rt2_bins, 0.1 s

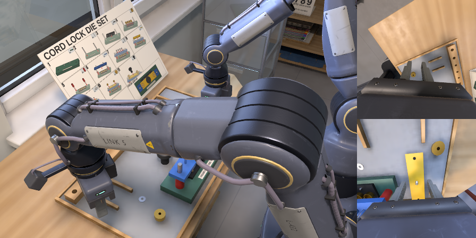R 418 -189 46, -8 1 -100, 0 -100 -1, 57. L 471 294 161, 0 0 -100, 86 -52 1, 25. Base. Camera 147 561 740, 35 -65 -67, -88 -47 0

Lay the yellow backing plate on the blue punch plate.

0 128 128 125 128 128 128 123 128 128 128 128 128 128 196 128 128 128
